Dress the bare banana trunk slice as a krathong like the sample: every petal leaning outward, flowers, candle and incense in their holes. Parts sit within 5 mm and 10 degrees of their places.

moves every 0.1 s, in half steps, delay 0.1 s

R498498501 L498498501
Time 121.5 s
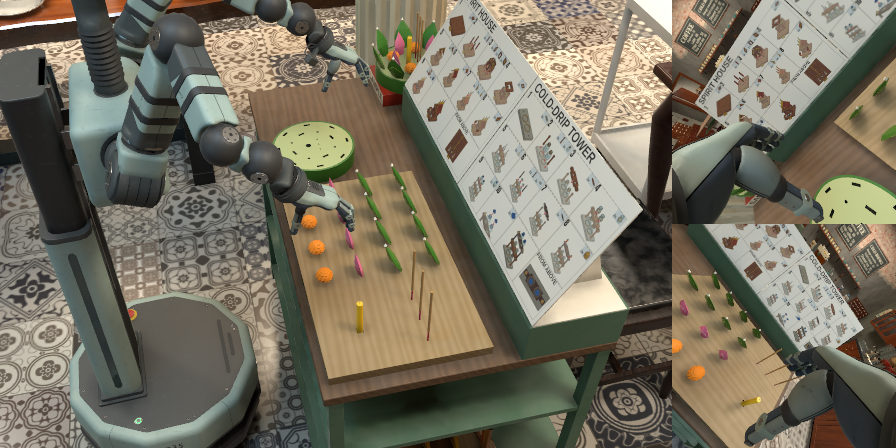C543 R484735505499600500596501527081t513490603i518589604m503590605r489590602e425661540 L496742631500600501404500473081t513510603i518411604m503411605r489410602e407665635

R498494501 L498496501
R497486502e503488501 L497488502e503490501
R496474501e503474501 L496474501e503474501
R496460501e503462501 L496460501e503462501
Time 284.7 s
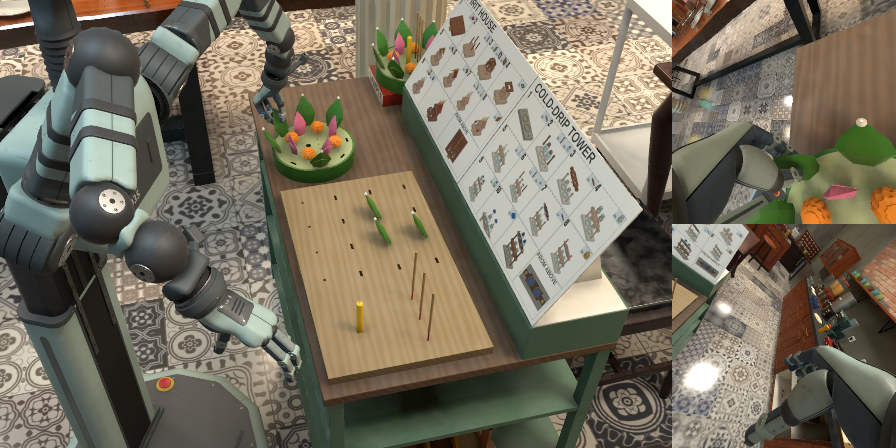C543 R468693400499600500597501477081t513490603i518589604m503590605r489590602e421623458 L452782655531593482584464458009t512474605i521453606m505451605r492466553e441669617

Lt500507499i499489499m500492500r500500502
Lt500504499
Lt500501499r500500502
Lt500499500
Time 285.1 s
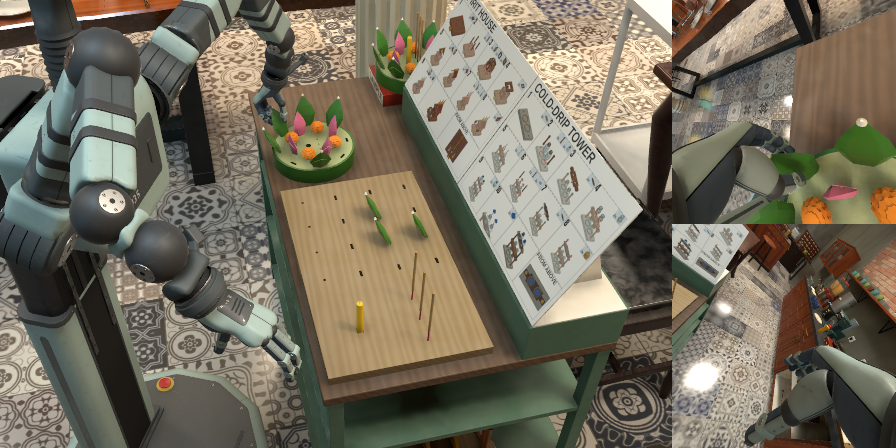C543 R468693400499600500597501477081t513490603i518589604m503590605r489590602e421623458 L452782655531593482584464458024t512480604i520443605m505443605r492466554e441669617

L497494499
L491480501
L485460506
L478438510
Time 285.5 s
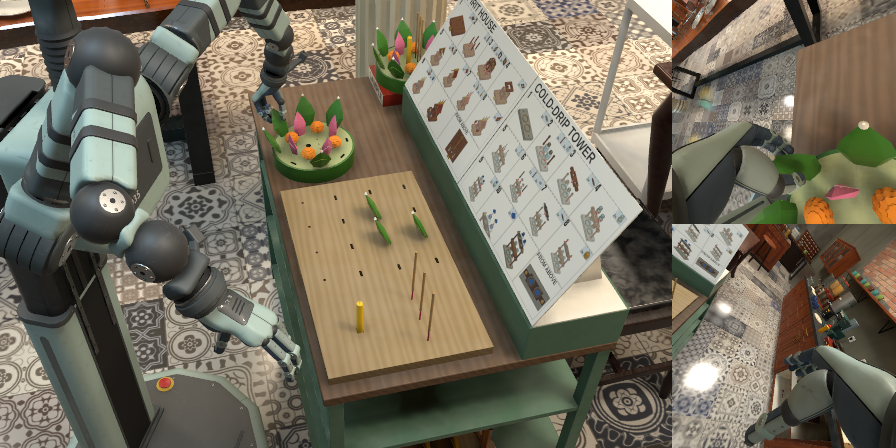C543 R468693400499600500597501477081t513490603i518589604m503590605r489590602e421623458 L451778656531593482584464458024t512479604i519442605m505443605r492466555e441666616

L476420512e505438472
L493410505500494500500e513434462
L519410492500490500500e523440455
L556434476499488498500e528462459
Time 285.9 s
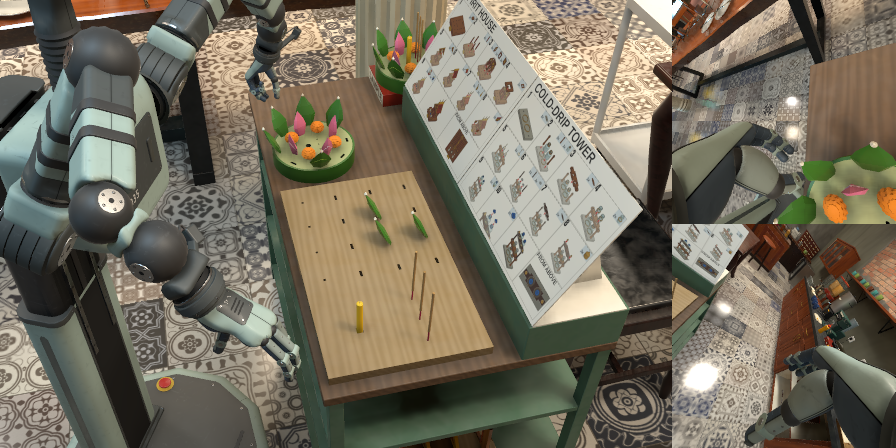C543 R467693400499600500597501477081t513490603i518589604m503590605r489590602e421623458 L449763657532593483585464461024t512479604i519442605m505443605r492466555e442656611

L583464465499486498500
L595490461500486500500
L598502462502486499500
L596508460501486497500
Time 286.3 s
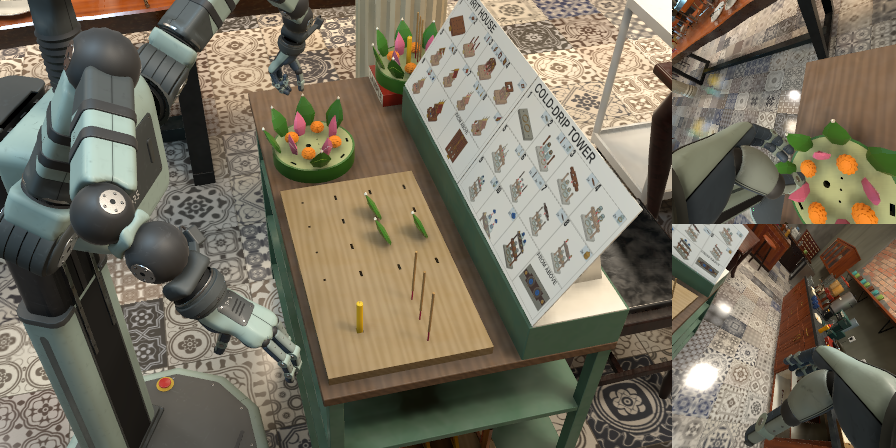C543 R468694400499600500597501477081t513490603i518589604m503590605r489590602e421623459 L470757649534593487588464470024t512479604i519442605m505443605r492466555e450652603

L597510457501486497500
L593512452499486498500
L592512446499486498500
L587512440501484497500
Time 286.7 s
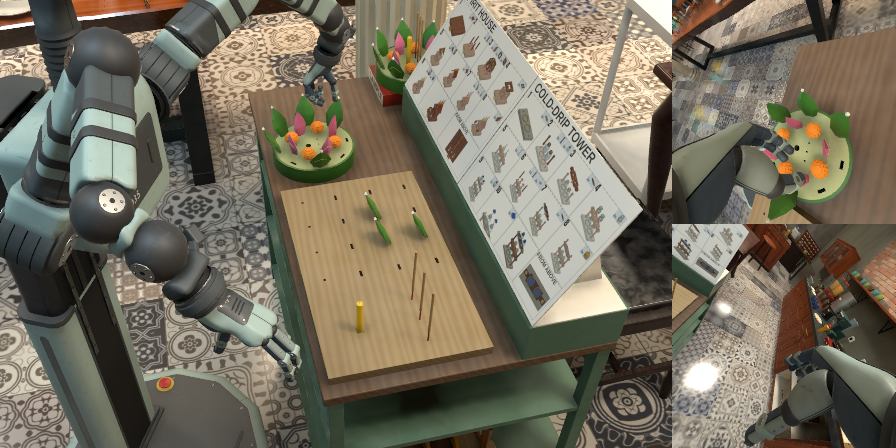C543 R468693400499600500597501477081t513490603i518589604m503590605r489590602e421623459 L488760641536593490590463478024t512479604i519442605m505443605r492466555e457657600

L583512433501484497500
L576512428501484497500
L570512422501484497500
L562514413501484497500
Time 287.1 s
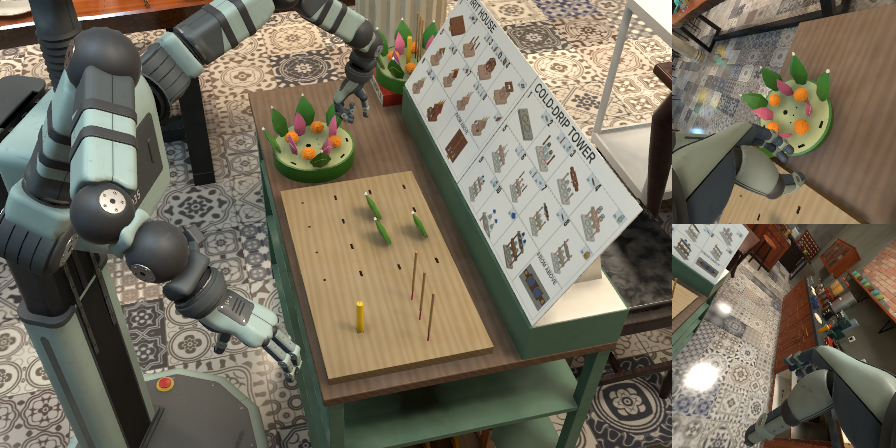C543 R468694400499600500597501477081t513490603i518589604m503590605r489590602e421623459 L507763625538592495592461490024t512479604i519442605m505443605r492466555e467664592

L553514408500484500500
L545512403500486500500
L537512399501486497500
L530512396501486497500
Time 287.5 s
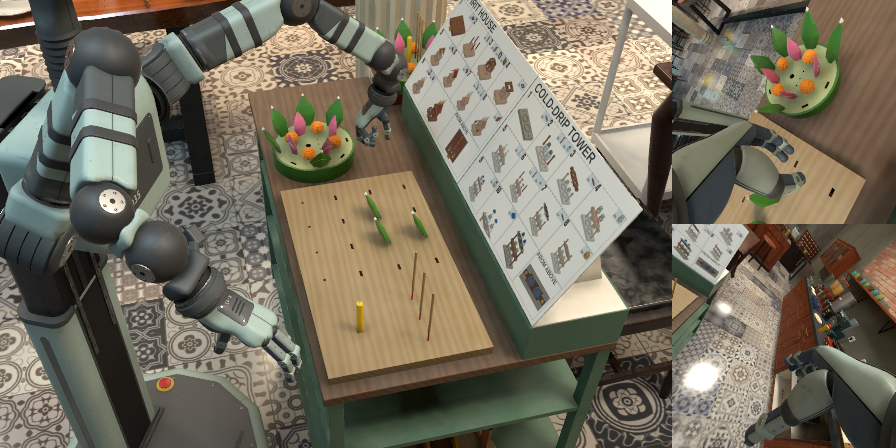C543 R468694400499600500597501477081t513490603i518589604m503590605r489590602e421623459 L517766608539592499592461499024t512479604i519442605m505443605r492466555e472667586

L525510395501484497500
L522510395501486497500
L516512394499486498500
L516512394500486500500
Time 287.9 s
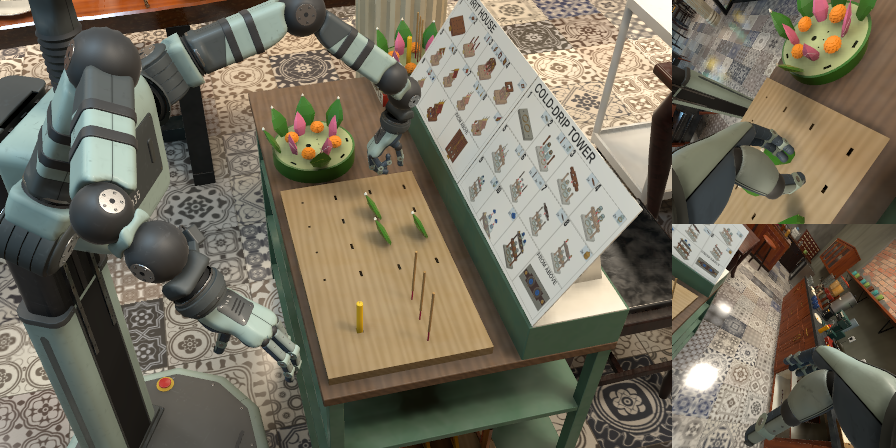C543 R468693400499600500597501477081t513490603i518589604m503590605r489590602e421623459 L523769586540591504591459509024t512479604i519442605m505443605r492466555e475668579

L518512395500486500500
L519512404502488499500
L519514421501490497500e515536463
L518514446499492498500e513544474
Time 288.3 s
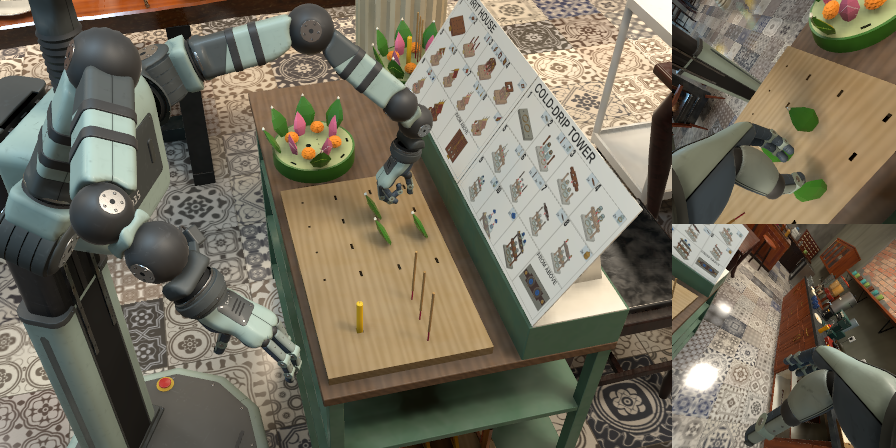C543 R468694400499600500597501477081t513490603i518589604m503590605r489590602e421623459 L528772564540591509589459518024t512479604i519442605m505443605r492466555e480674567

L514512468500494500500e511540473
L507506485e507524483
hold
L498498501499500498500
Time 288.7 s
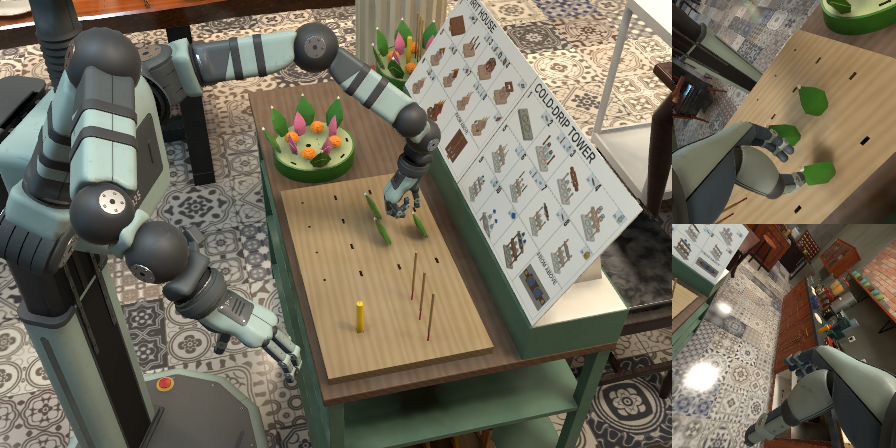C543 R468694400499600500597501477081t513490603i518589604m503590605r489590602e420623459 L530774560540591510589459520024t512479604i519442605m505443605r492466555e481679564

hold
L498500501
L504512502
L509526503
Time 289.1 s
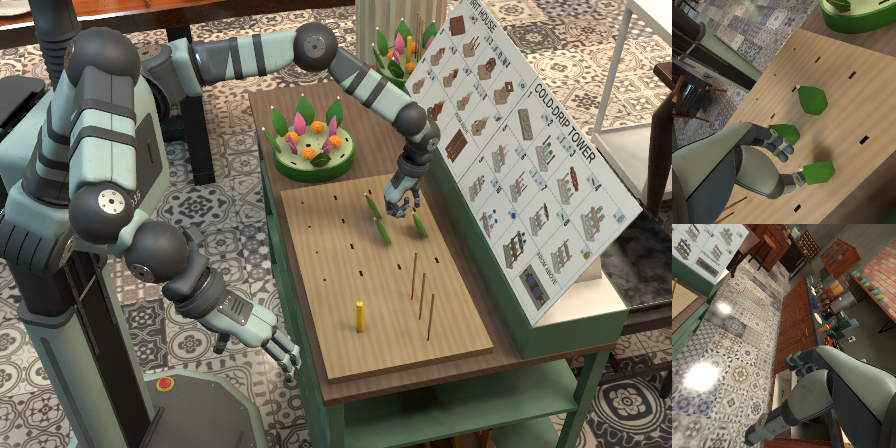C543 R468693400499600500597501477081t513490603i518589604m503590605r489590602e420623459 L531774560541591510589458520024t512479604i519442605m505443605r492466555e481679565

L515542504
L521548505t500498500i500502500m500502500
L518544505i500501500m500501500
L511532502t500497500i500501500m500502500r500500499e496560473
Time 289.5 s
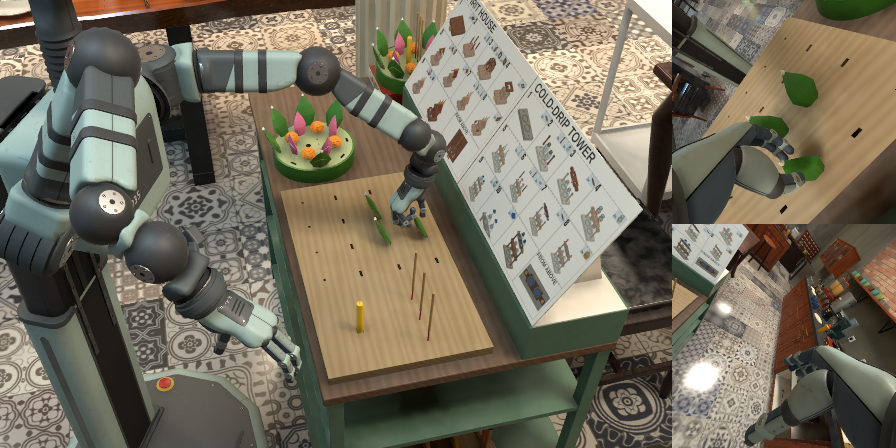C543 R468694400499600500597501477081t513490603i518589604m503590605r489590602e421623459 L535783561540591510589459520023t512478604i519443605m505443605r492466555e482689560

L504516499i500502500r500500501e496542481
Lt500497499m500502499r500500499
Lt500499500m500501500r500500501
Lt500498500m500502500r500500499
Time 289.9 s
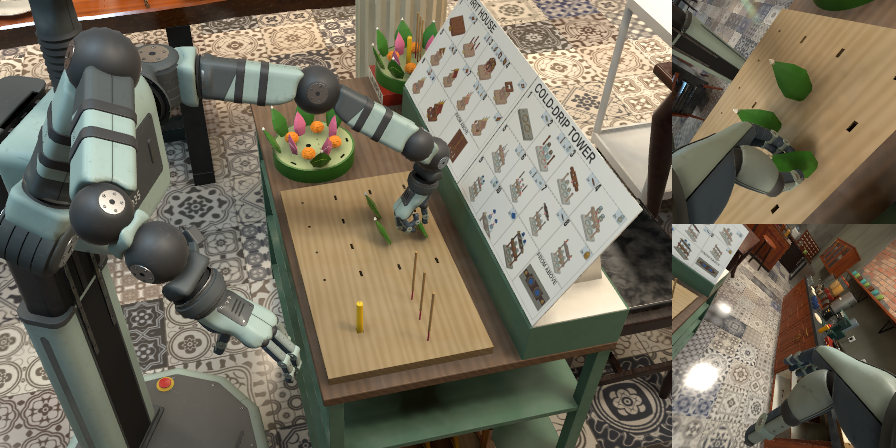C543 R468694400499600500597501477081t513490603i518589604m503590605r489590602e420623459 L536787561540591510589458520018t513475604i519445605m505445605r492466555e482697557

Lm500501500r500500499
Li500503500m500502500r500500501
Lt500496500i500505500m500505500r500500501
Lt500496500
Lt500496500i500505500m500505500
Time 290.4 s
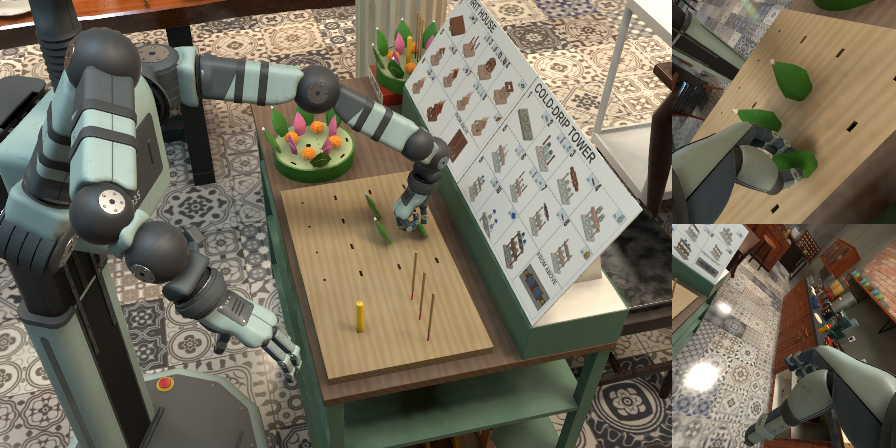C543 R468694400499600500597501477081t513490603i518589604m503590605r489590602e420623459 L536787561541591510589458520010t513472604i519449605m505450605r492466556e482697557

Lt500496500i500505500m500505500
Lt500501500i500505500m500503500
Lt500497499i500501499m500501499
Lr500500498
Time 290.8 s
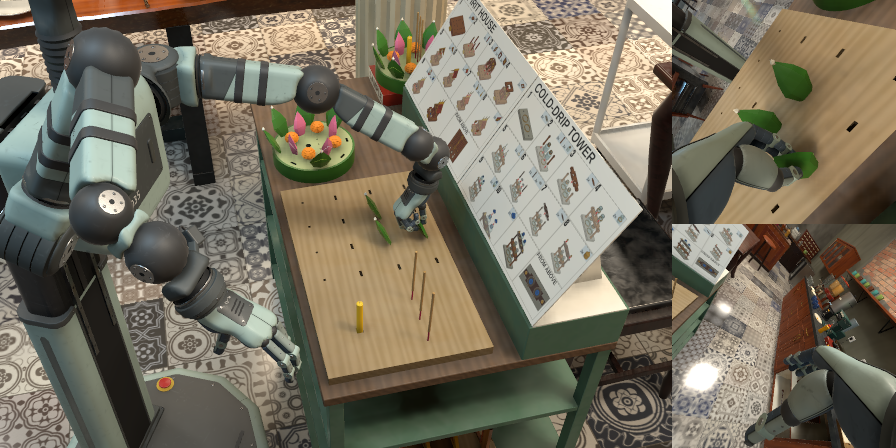C543 R468694400499600500597501477081t513490603i518589604m503590605r489590602e420623459 L536787561541591510589458520008t513473605i520453606m505453606r492466556e482697557

L496496501t501493498i500501499m500502499
L496482501r500500498
L497468502t500495499r500500498
L495458506500506500500
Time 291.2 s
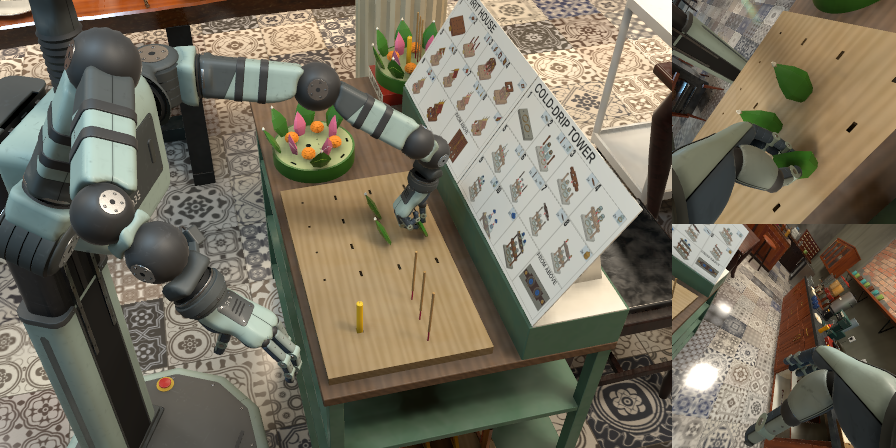C543 R468694400499600500597501477081t513490603i518589604m503590605r489590602e420623459 L536785561541591510589458520006t513471604i520451605m505452605r492466554e482695557

L490458514500512500500
L485470525500524500500
L482484534500534500500
L482492537498538501500
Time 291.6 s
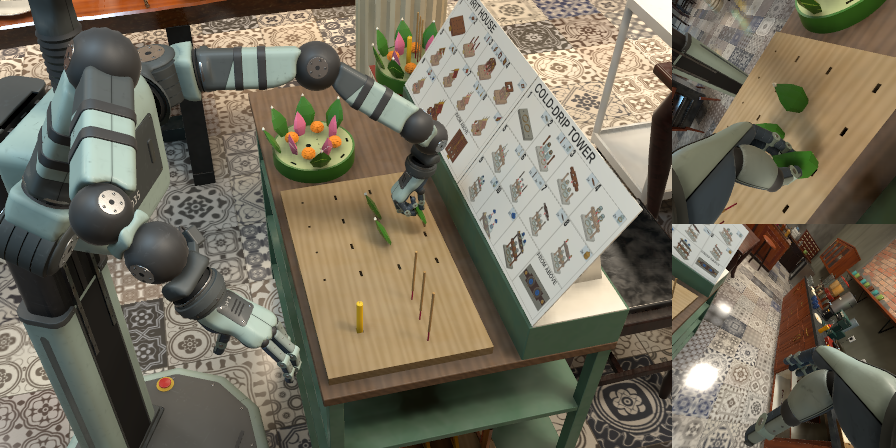C543 R468694400499600500597501477081t513490603i518589604m503590605r489590602e420623459 L534778566541591503591458506006t513471605i520451605m505452606r492466553e482685563

L483494539500538500500
L483496539501540502500
L481496540501540502500
L483494539500538500500
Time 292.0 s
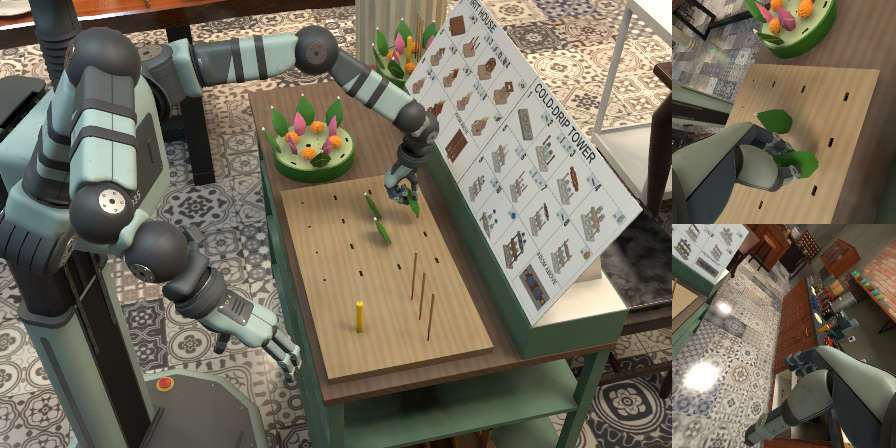C543 R468693400499600500597501477081t513490603i518589604m503590605r489590602e420623459 L531777573540591493590459483006t513471605i520452605m505452606r492466553e481681566

L483494539500538500500
L483496539500540500500
L482496537500540500500
L483496539500538500500
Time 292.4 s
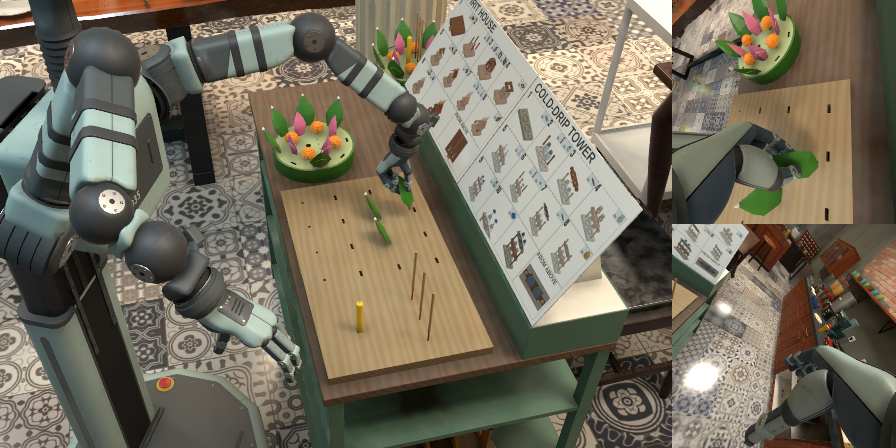C543 R468693400499600500597501477081t513490603i518589604m503590605r489590602e421623459 L528777581535591480580460455006t513470605i520452605m505452606r492466553e480676571

L485496537500538500500
L485496537503540501500
L485496537502540499500
L483496536500538500500
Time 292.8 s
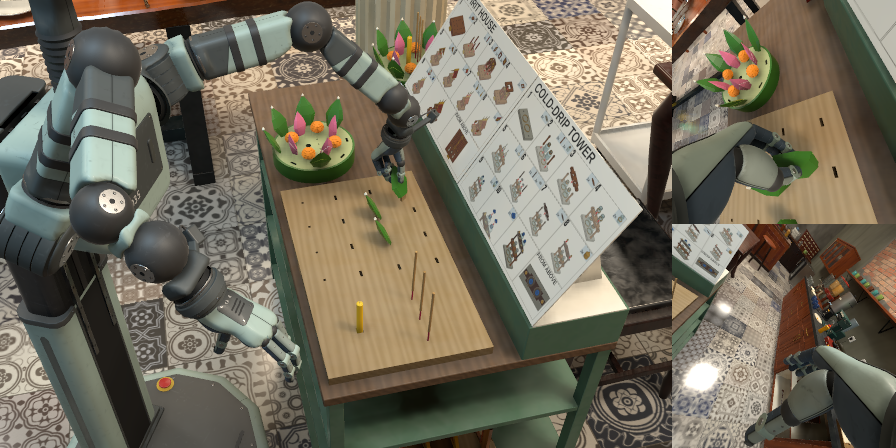C543 R468694400499600500597501477081t513490603i518589604m503590605r489590602e421623459 L525776589528592472564460434006t513470605i520452605m505452606r492466553e478672574

L483496536500538500500
L485496537500538500500
L485496537502540499500
L483496536502540499500
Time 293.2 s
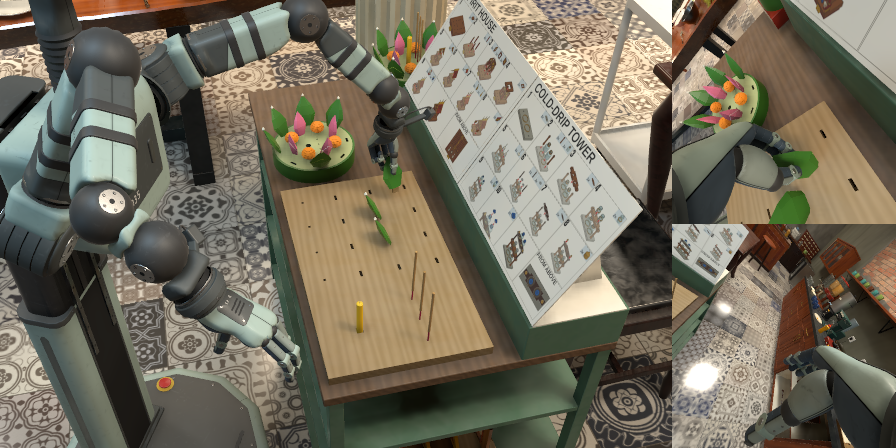C543 R468693400499600500597501477081t513490603i518589604m503590605r489590602e421623459 L521776597519592465543460419006t513470605i520452605m505452606r492466553e476670577

L483496536500538500500e496492505
L485496537500538500500
L486494536501540502500
L485496535500538500500t501496499
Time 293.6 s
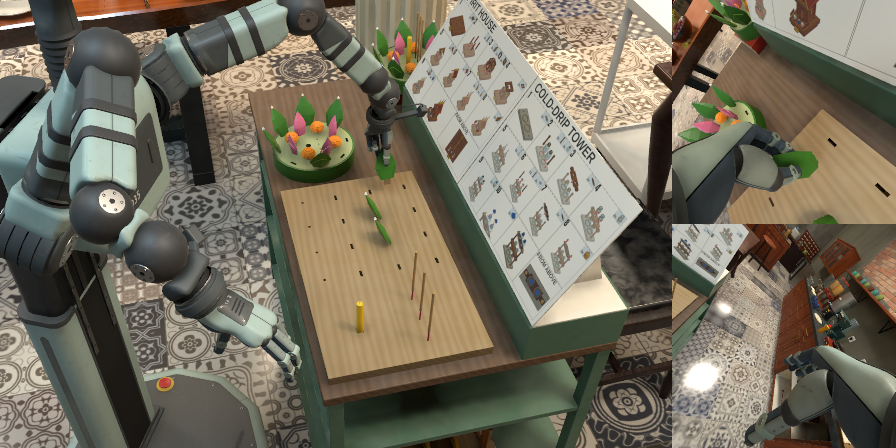C543 R468693400499600500597501477081t513490603i518589604m503590605r489590602e421623459 L518775605507592462518461410006t513470605i520452605m505452606r492466553e475668579

L485496535502538499500
L483496536502538499500
L483496536500540500500
L485496535500540500500
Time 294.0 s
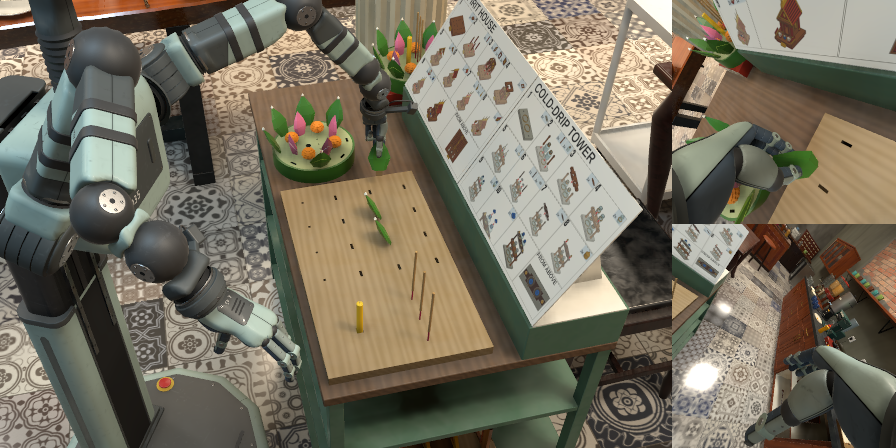C543 R468693400499600500597501477081t513490603i518589604m503590605r489590602e421623459 L515775613496592461492461408006t513470605i520452605m505452606r492466553e473667583

L485494535502538499500
L485494535502538499500
L483496536500540500500
L485496535500540500500
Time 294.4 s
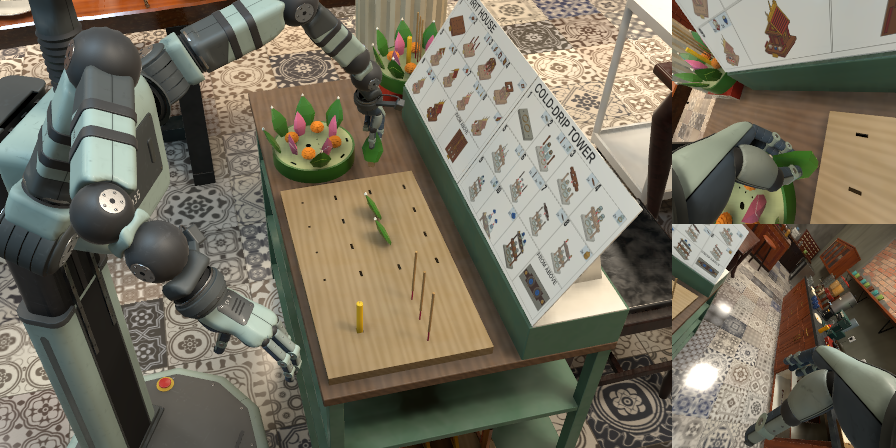C543 R468693400499600500597501477081t513490603i518589604m503590605r489590602e421623459 L512775619487592464469462413006t513470605i520452605m505452606r492466553e472666585

L482496534500538500500
L484496533502538499500
L485496535501540497500
L485496535500540500500
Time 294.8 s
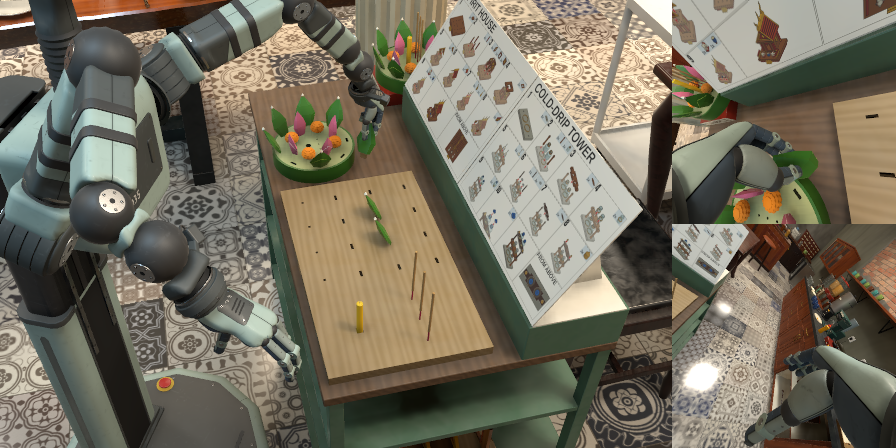C543 R468693400499600500597501477081t513490603i518589604m503590605r489590602e421623459 L509774627478593470446462425006t513470605i520452605m505452606r492466553e470667590

L482496534500538500500
L484496533500538500500
L484496533501538497500
L484498533501540497500
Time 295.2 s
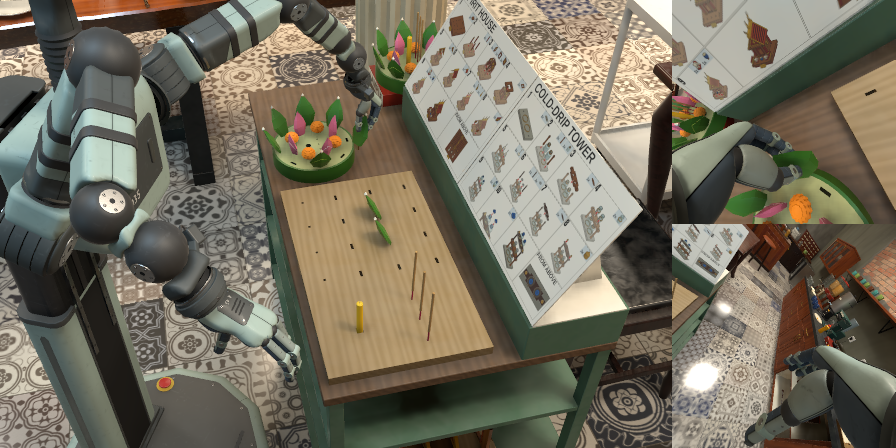C543 R468693400499600500597501477081t513490603i518589604m503590605r489590602e421623459 L506774635470592477427462443006t513470605i520452605m505452606r492466553e467670594

L482498534500540500500
L482498534500538500500
L484500530500536500500
L485506527502530499500
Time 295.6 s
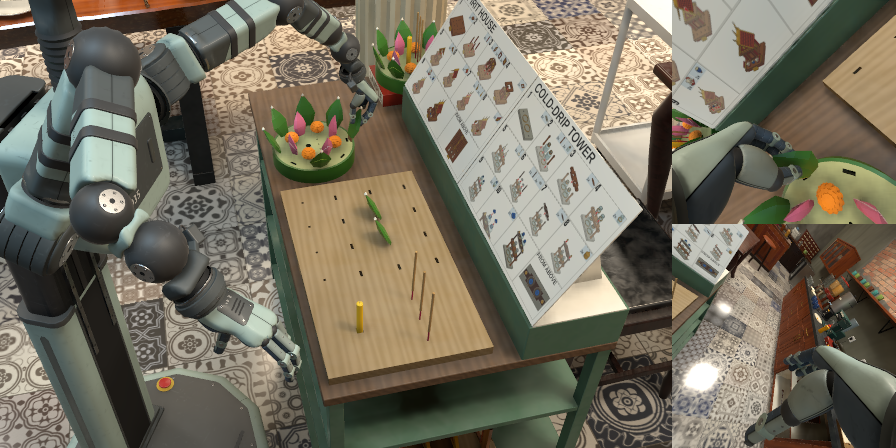C543 R468693400499600500597501477081t513490603i518589604m503590605r489590602e421623459 L503774642465593486414462466006t513470605i520452605m505452606r492466553e464674600

L488508521502524499500
L492506510
hold
L498498497499500498500
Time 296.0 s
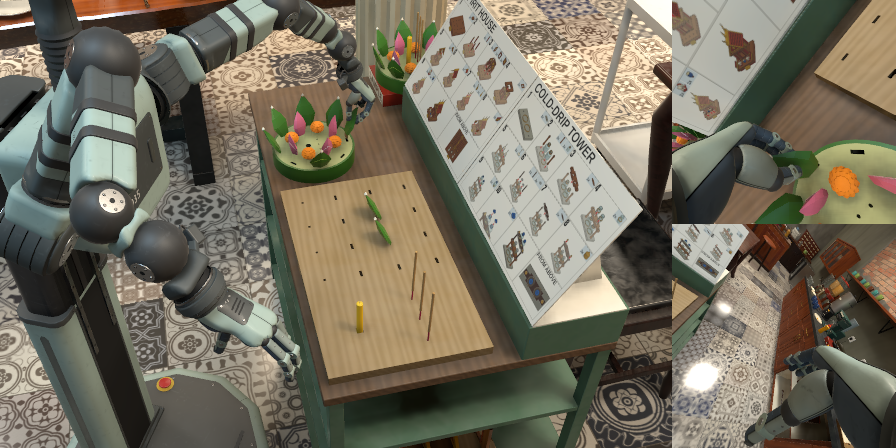C543 R468693400499600500597501477081t513490603i518589604m503590605r489590602e421623458 L501776647463593492410463479006t513470605i520452605m505452606r492466553e462679604

hold
L497496499500500500500
hold
hold
L499502498502502499500
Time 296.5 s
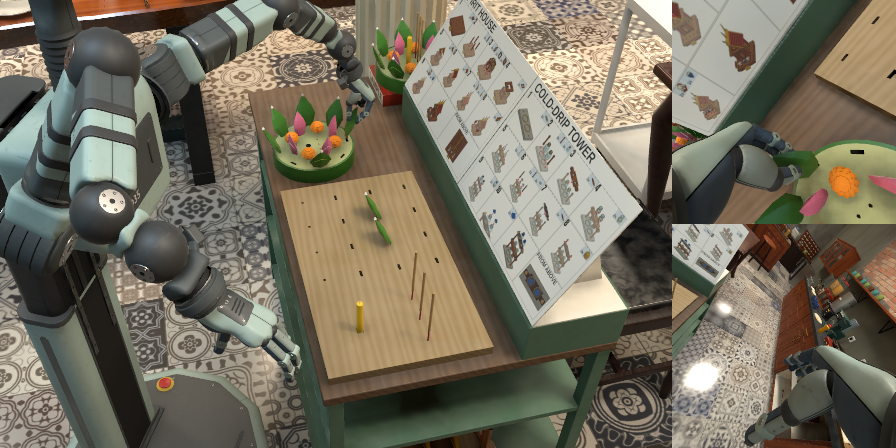C543 R468693400499600500597501477081t513490603i518589604m503590605r489590602e421623458 L501776647463593492410463479006t513470605i520452605m505452606r492466553e462679604

L499506498502504499500
L499506498
L497504499500502500500
L496504498
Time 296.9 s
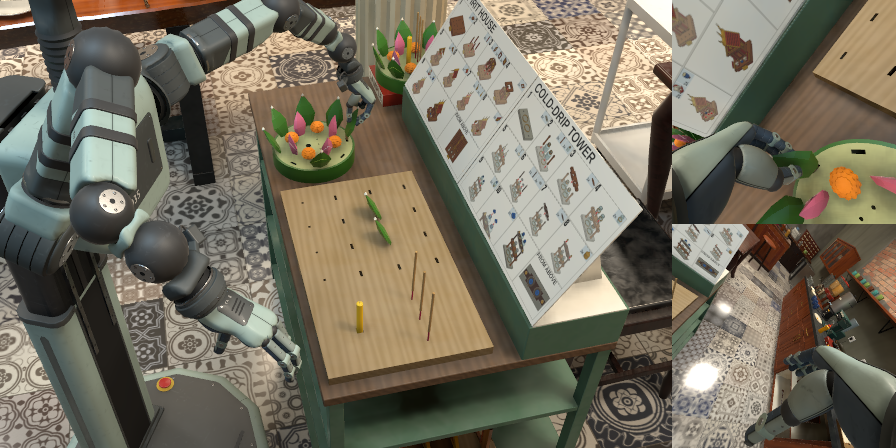C543 R468693400499600500597501477081t513490603i518589604m503590605r489590602e421623458 L501777647464593493409463481006t513470605i520452605m505452606r492466553e462680604

L496504498
L496504498
L497502499
hold
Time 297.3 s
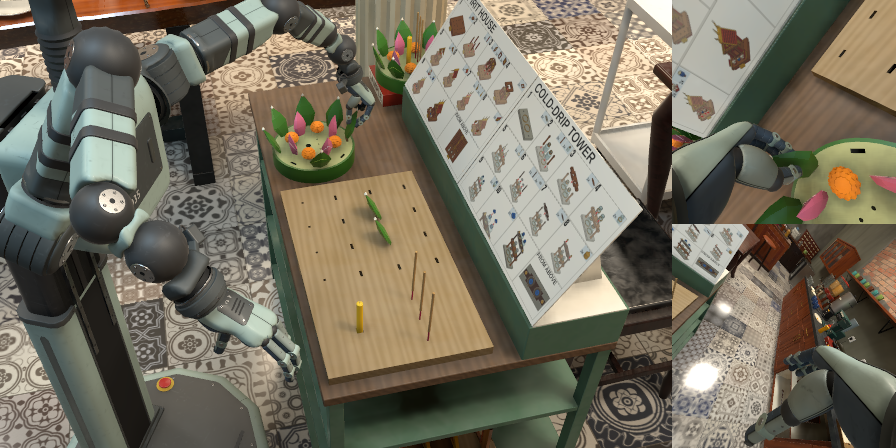C543 R468693400499600500597501477081t513490603i518589604m503590605r489590602e421623458 L501779647464593493409463481006t513470605i520452605m505452606r492466553e462681604

hold
hold
L498502497
L498506497
L497508499
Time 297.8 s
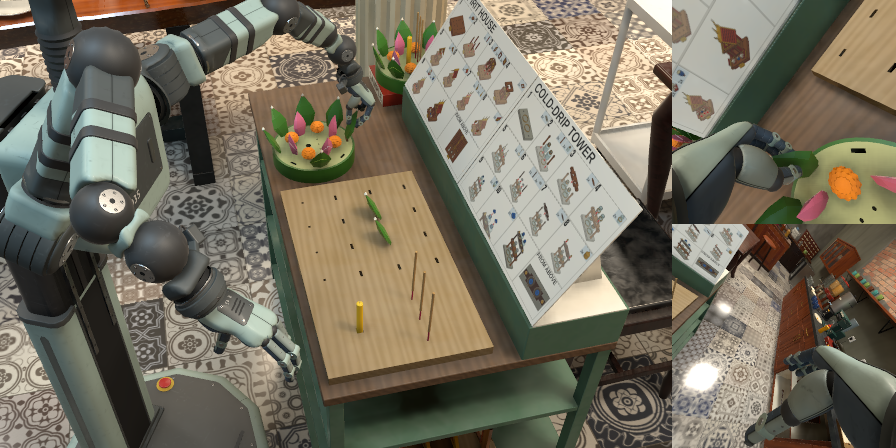C543 R468693400499600500597501477081t513490603i518589604m503590605r489590602e421623458 L501779647464593493409463481006t513470605i520452605m505452606r492466553e462682604

L497508499
L496508498
L498504497
L498502497
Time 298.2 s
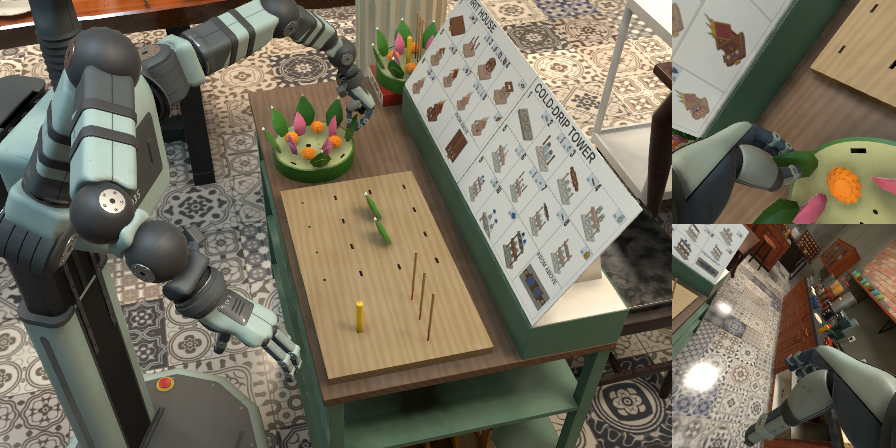C543 R468693400499600500597501477081t513490603i518589604m503590605r489590602e421623458 L501782647464593493409463481006t513470605i520452605m505452606r492466553e462684605

L497502499t500497499m500502499
L497500499t500499500i500501500m500501500
Lt500501500i500499500m500499500
hold
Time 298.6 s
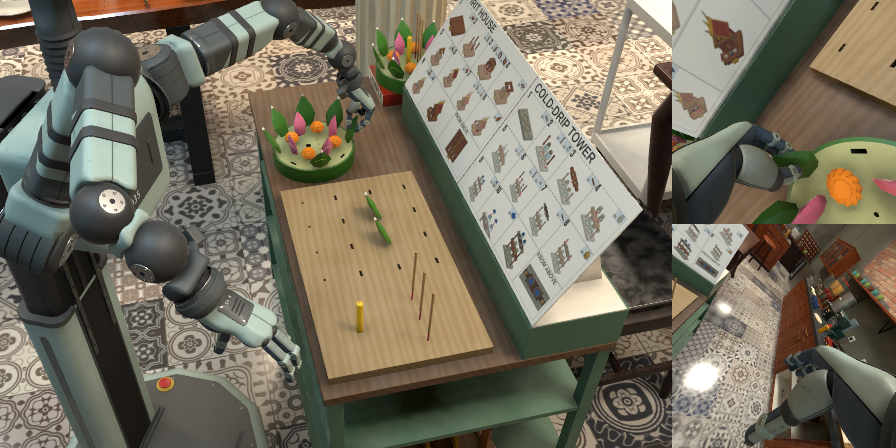C543 R468693400499600500597501477081t513490603i518589604m503590605r489590602e421623458 L501782647464593493409463481007t513471605i520451606m505452606r492466553e461685605

Lt500501500i500498500m500499500
Lt500501500m500498500
Lt500503500i500497500m500497500
Lt500506500i500494500m500492500r500500501
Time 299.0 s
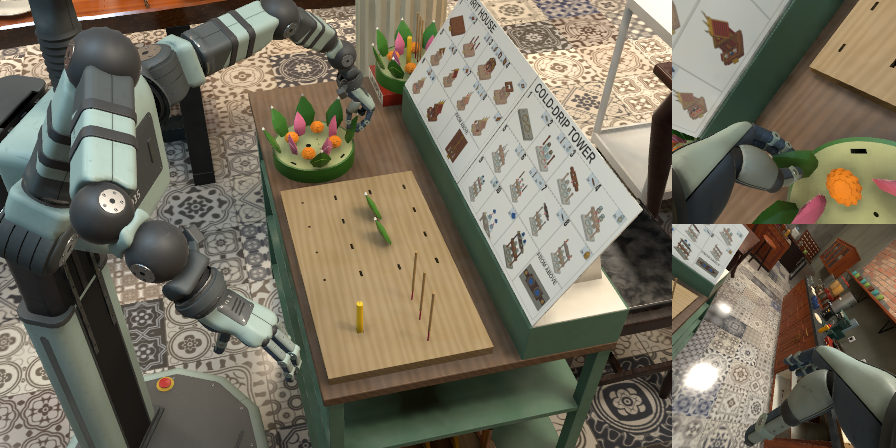C543 R468693400499600500597501477081t513490603i518589604m503590605r489590602e421623458 L501782647464593493409463481010t513472605i520450606m505451606r492466553e461685605

Lt500507500i500493500m500492500r500500502
Lt500505500
Lr500500502
hold
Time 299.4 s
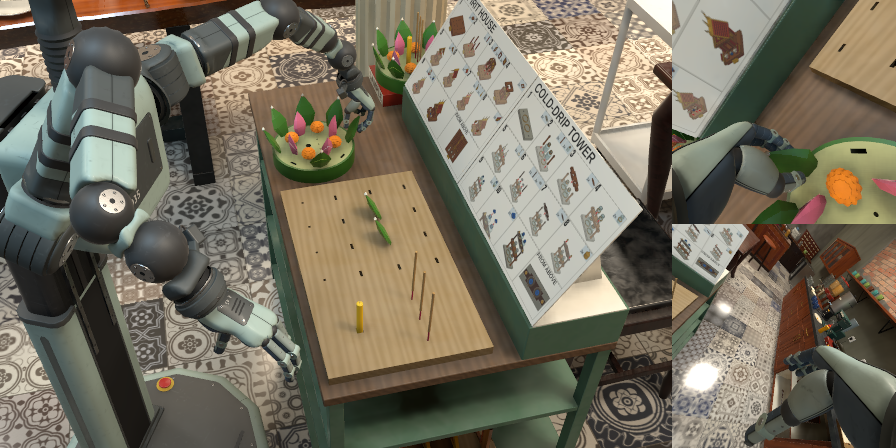C543 R468693400499600500597501477081t513490603i518589604m503590605r489590602e421623458 L501782647464593493409463481024t513479605i520443606m505442606r492466554e462685605

L499494498
L504478499
L513460501
L520444501
